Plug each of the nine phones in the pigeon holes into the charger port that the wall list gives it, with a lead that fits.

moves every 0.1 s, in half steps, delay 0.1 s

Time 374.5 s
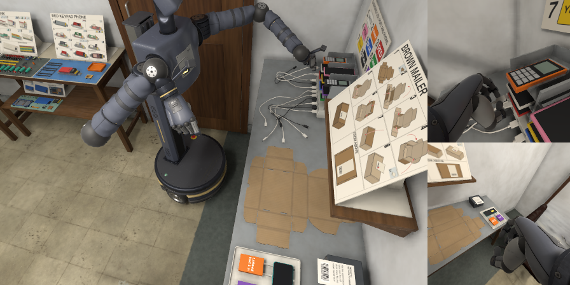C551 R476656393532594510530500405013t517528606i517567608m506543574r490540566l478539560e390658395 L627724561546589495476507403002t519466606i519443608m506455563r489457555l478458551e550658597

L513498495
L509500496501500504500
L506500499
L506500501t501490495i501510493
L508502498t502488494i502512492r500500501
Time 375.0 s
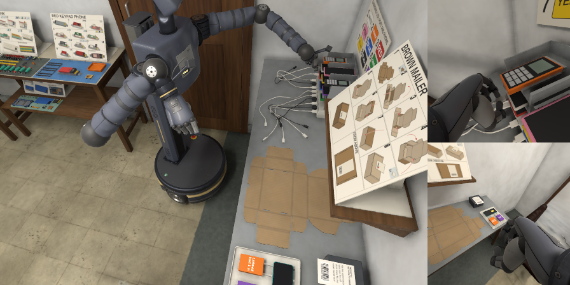C551 R476656393532594510530500405013t517528606i517567608m506543574r490540566l478539560e390658395 L629724560538592497475507403002t518466606i519443608m506455563r489457555l478458551e551658592

L508502498t503486493i503514491
Lt503484492i503516490
Lt504482490i504517488
Lt504482489i504518487
hold
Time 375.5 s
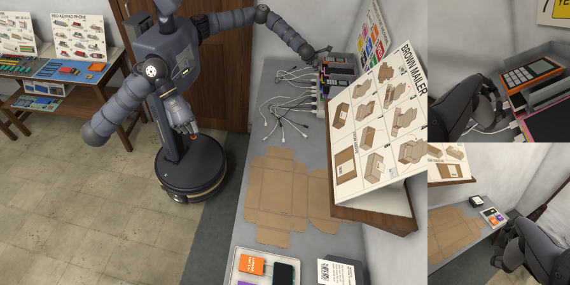C551 R476656393532594510530500405013t517528606i517567608m506543574r490540566l478539560e390658395 L630724560538592497475507403002t518465606i519442608m506455563r490457556l478458551e551659592

hold
hold
hold
hold
hold
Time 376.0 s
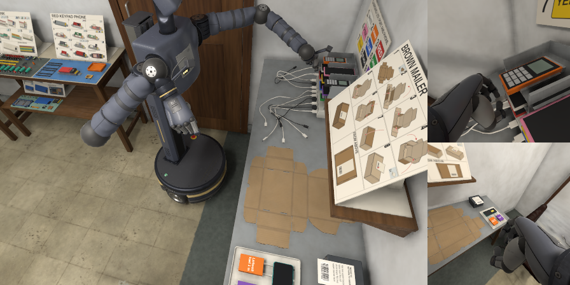C551 R476656393532594510530500405013t517528606i517567608m506543574r490540566l478539560e390658395 L630724560538592497475507403002t518466606i518442608m506455563r490457556l478458551e551659592

L508500498t504480488i505519486
L510500500t504479487i505520485
L510500498t504478486
L511500495i505521485
L514500497
hold
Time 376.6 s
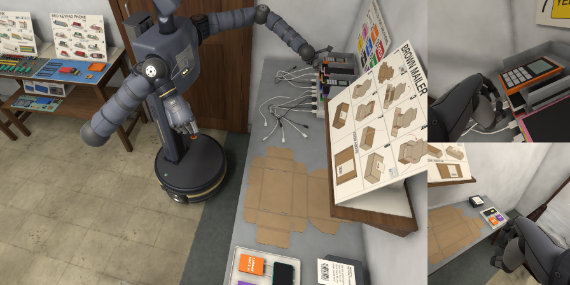C551 R476656393532594510530500405013t517528606i517567608m506543574r490540566l478539560e390658395 L630724560538592497475507403002t518465606i518442608m506455563r490457556l478458551e552659591

L514498497
L516500496
L513500495
hold
hold
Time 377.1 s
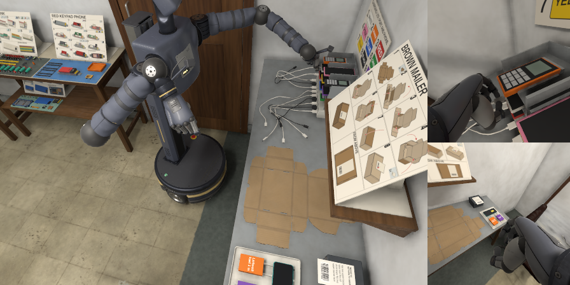C551 R476656393532594510530500405013t517528606i517567608m506543574r490540566l478539560e390658395 L631724560538592497475507403002t517465606i518442609m506455563r490457556l478458551e552659590

L509498496
hold
hold
hold
hold
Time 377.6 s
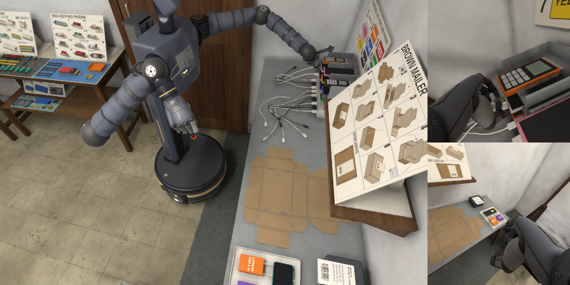C551 R476656393532594510530500405013t517528606i517567608m506543574r490540566l478539560e390658395 L631724560538592497475507403002t517465606i518442609m506455563r490457556l478458551e552659590

L507498496t505484491i504517489
L505498497t501494497i501506497
L504498499t500501500i500499500
L502498500t500502500i500498500
Lt500504501i499496500
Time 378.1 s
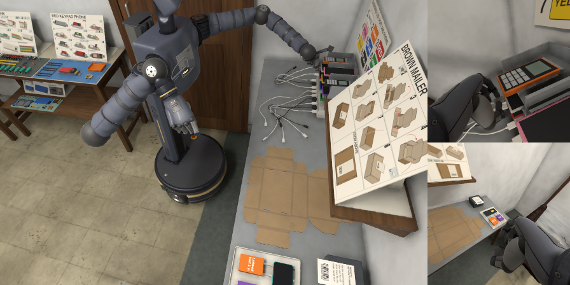C551 R476656393532594510530500405013t517528606i517567608m506543574r490540566l478539560e390658395 L631724560539592497475507403003t516465606i518441609m506455563r490457556l478458551e552659591

L498500500t500505502i499496500
L489502505496498501500t500502500i500497500
L481504507492496502500i500498499m500501505r500502503l501502503
R500500502 L479504505491496504500t501499499m500502507r500501503l501503504
L478504501491498504500t501500500i500500499m500502507r500502506l500501504
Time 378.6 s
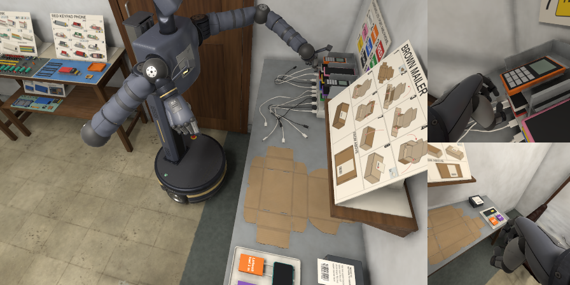C551 R476656393532594510530500405013t517528606i517567608m506543574r490540566l478539560e389658395 L629725560538592494477503403008t517469606i518437608m506456565r490458558l478459552e551659593

Lm500500506r500500504l501502503
L496502499m500500505r500500502l501502503
R498500499 L500500498m500500502r500500502l501501503
Lm500500502r500500502
R500498500 Lr500500502
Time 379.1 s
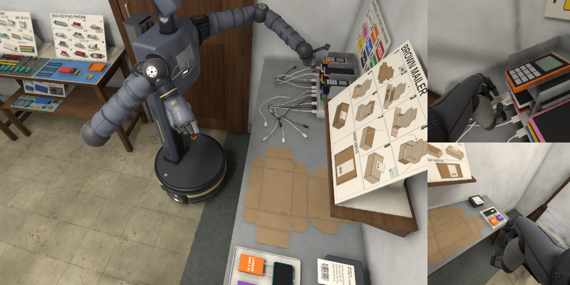C551 R476656393532594510530500405013t517528606i517567608m506543574r490540566l478539560e389658395 L626725560536593491477500403008t517469606i518436608m506457573r490459563l479462558e550659596

Lr500500502l500500501
Ll500500501
hold
Lr500501501
Lt500495500i500505500
L500500502500498498500
L501500504i501505500
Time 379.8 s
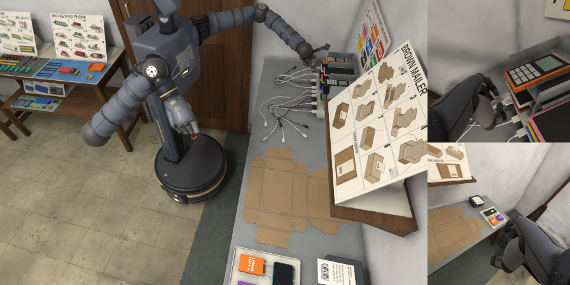C551 R476656393532594510530500405013t517528606i517567608m506543574r490540566l478539560e390658395 L626725560536593491477500403007t517468606i518437608m506457574r490460566l478461559e550659596

Li501505500
Lt500499500i501505500
L500500500t500499500i500505500
Lt500498500i500505500
Lt500499499i500503498
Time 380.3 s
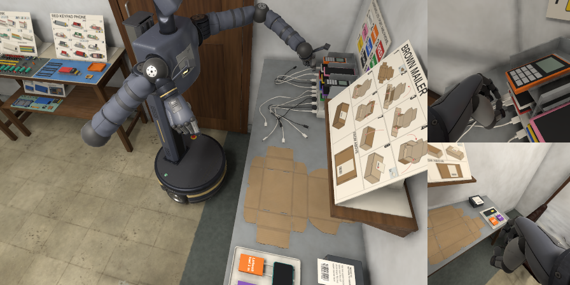C551 R476656393532594510530500405013t517528606i517567608m506543574r490540566l478539560e390658395 L627725561537592492478500402000t517464607i519445608m506457574r490460566l478461559e550659596

Lt501492495i502508494m500500498r500500498l501499499
L501498498t502486490i503514489m500500497r500500497l501500497
Lt502484489i503516488m500500497l501499497
L501498498t502483489i503516488m500500497r500500497
Lm500500497r500500497l501500498
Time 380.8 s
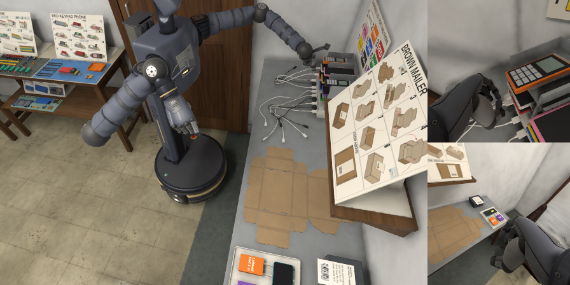C551 R476656393532594510530500405013t517528606i517567608m506543574r490540566l478539560e390658395 L626725561537592492478500402000t518463606i520447607m506457571r490460563l479461557e550659596

Lt502482488i503518487m500500497l500500498
Lm500500497r500500497l500500498
L502498500
L504494499m500500497r500499497l500499498
L506494499
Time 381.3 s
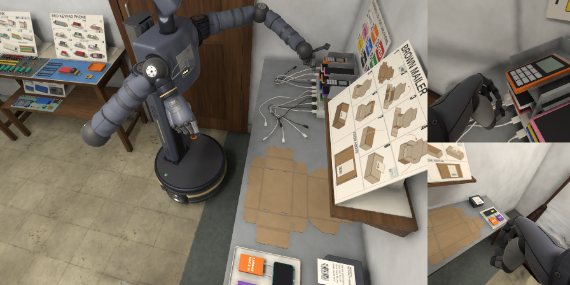C551 R476656393532594510530500405013t517528606i517567608m506543574r490540566l478539560e390658395 L626725561537592492478500402000t518463606i519447608m506457567r490460560l479460554e550659596

L510496498m500500497r500499498l500499498
L513500495
L517500494
L519500492t503481487i504519486m500499499r500499499l500499499
L522500491
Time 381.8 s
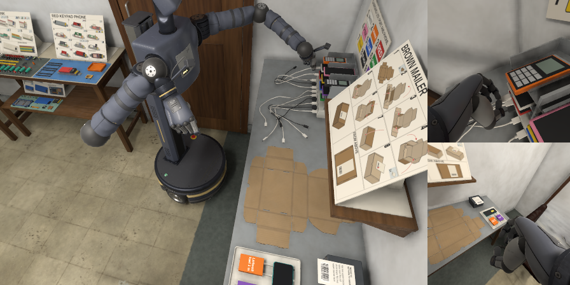C551 R476655393532594510530500405013t517528606i517567608m506543574r490540566l478539560e390658395 L627725561537593492479500402000t517462606i519447608m506457564r490459557l478459552e550659595

L519502492
Li504519487m500499500r499499499
hold
hold
Lt503483489i504517488m500500501r500500501l500500501
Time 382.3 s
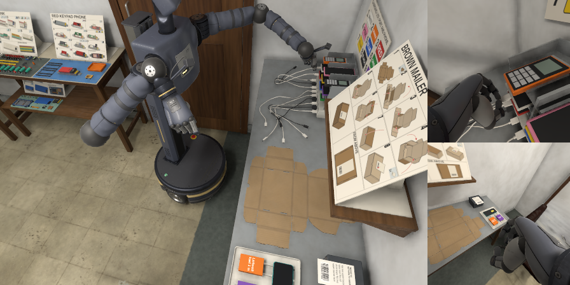C551 R475655393533594510530500405013t517528606i517567608m506543574r490540566l478539560e390658395 L628725561537593492479500402000t517462606i519447608m506455563r490458556l478458551e551659594

Lt502492496i502507495m500500502r500500503l501502502
Lt501503500i500494499m500500506r501502508l501503507
Lt500508502i498490500m500501507l501502507
Lt500510503i498489501m500500506r500501503
Lt501510503i498490502m500500503r500500502l500500502
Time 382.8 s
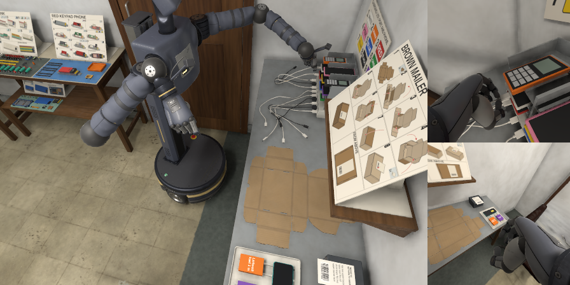C551 R475655393533594510530500405013t517528606i517567608m506543574r490540566l478539560e390658395 L628725560537592492478500402003t517466606i519442605m507456569r490460563l479461558e551659594

Lt500502499i498491503m500500502r500500502l500500502
L517502502i498493503m500500502r500500502
L513502503t500498499i499496503r500500502
R504502501 L493502506i500503500m500501502
R498500500 L483496508
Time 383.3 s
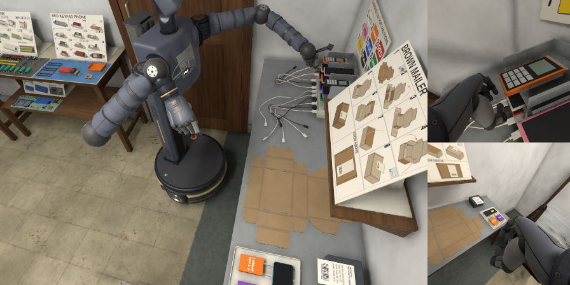C551 R477656393532594510530500405013t517528606i517567608m506543574r490540566l478539560e390658395 L630725560537592491478500402012t518470607i517432609m507456573r490460566l478461560e551659593

L481496508i501504499
L483484506
L483460506
R500500500 L479446515500492500500
L470448538500480498500e487472530
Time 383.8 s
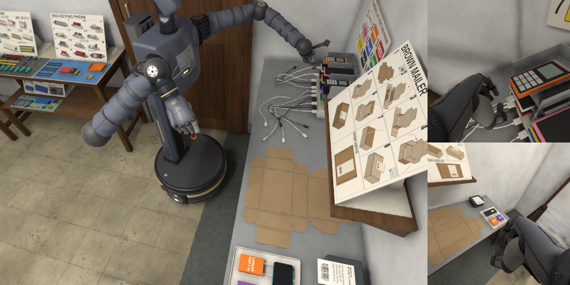C551 R477656393532594510530500405013t517528606i517567608m506543574r490540566l478539560e390658395 L625719562538592492479500402009t518470607i518436608m507457574r490460566l478461560e549657598

R496500499 L468468557500472498500
L471492569500466498500
L476508571500462498500
L476514573500462498500
R500500500 L474520574500462498500
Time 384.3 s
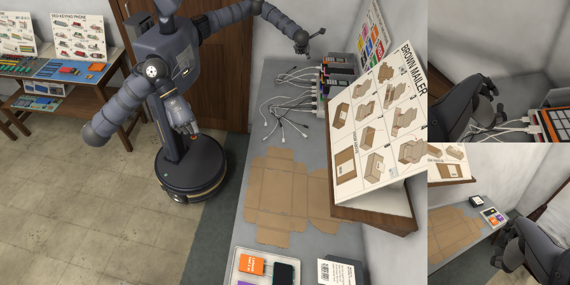C551 R476656393532594510530500405013t517528606i517567608m506543574r490540566l478539560e390658395 L618715579541591503508499400009t518470607i518436608m507457574r490460566l478461560e546654607

L474530572501462498500
L477552567501464498500
L481578558501468498500
L485594549501474498500
L487598542502478500500
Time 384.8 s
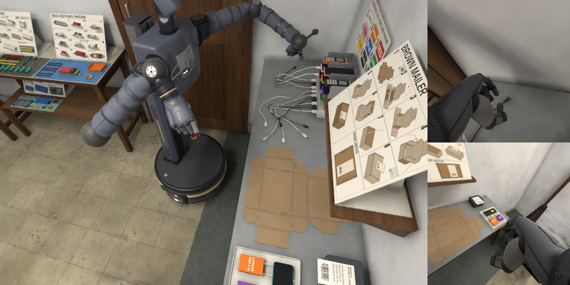C551 R476656393532594510530500405013t517528606i517567608m506543574r490540566l478539560e390658395 L611729597540590517539499408009t518470607i518436608m507457574r490460566l478461560e544659612

L488590536500482500500
L488572527500486498500
L492546518500490498500
L497520507
hold
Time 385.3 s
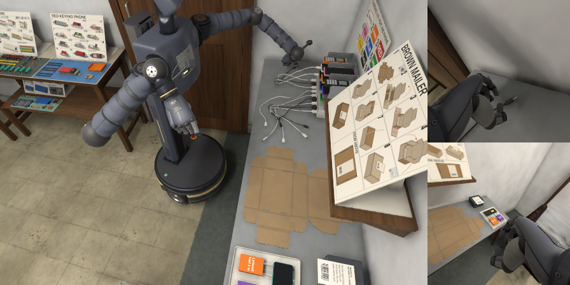C551 R476656393532594510530500405013t517528606i517567608m506543574r490540566l478539560e390658395 L609748605538590522552499414009t518470607i518436608m507457574r490460566l478461560e544668609

hold
L498498500
hold
hold
L509510504500490500500
L516520508502482500500
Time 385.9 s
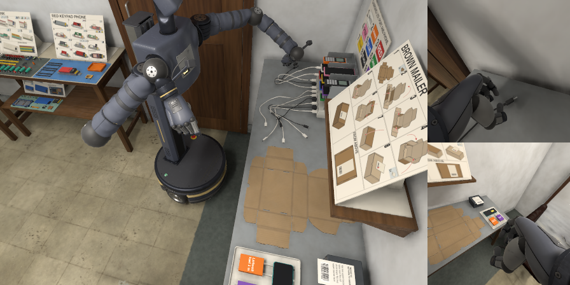C551 R476656393532594510530500405013t517528606i517567608m506543574r490540566l478539560e390658395 L609748605538590522552499414009t518470607i518436608m507457574r490460566l478461560e544669609

L521528509502478501500
L519530510500478502500
L512532507500484500500
L505532505500492500500
L502522501500496500500
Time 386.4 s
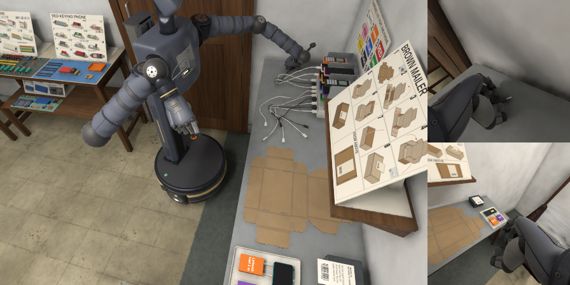C551 R476656393532594510530500405013t517528606i517567608m506543574r490540566l478539560e390658395 L613755608533590529566500425009t518470607i518436608m507457574r490460566l478461560e548676597

hold
Lt499500500i500502500r500500499l500500499
Lt500496499i501505498m500500497r500500497l500500497
Lt500492497i501509496l501500497
Lt501485494i502514493m500500497r500500497
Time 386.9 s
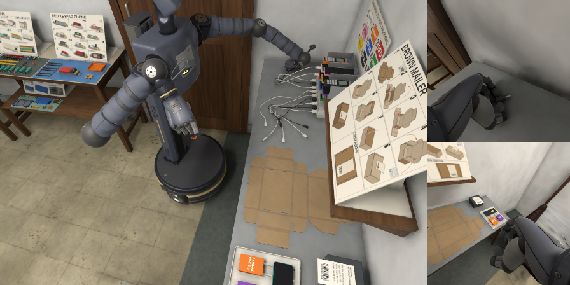C551 R476656393532594510530500405013t517528606i517567608m506543574r490540566l478539560e390658395 L613757608532590530567500426007t518469605i518438607m507457573r490460565l478461559e549678595

L499504502500500498500t501483492i503515492m500500497r500500497l501499498
Lm500500497l501500498
Lt501484492i503515492m500500497r500500497l500500498
Lt501484490m500500497r500500497l500500498
Lm500500497l500500498
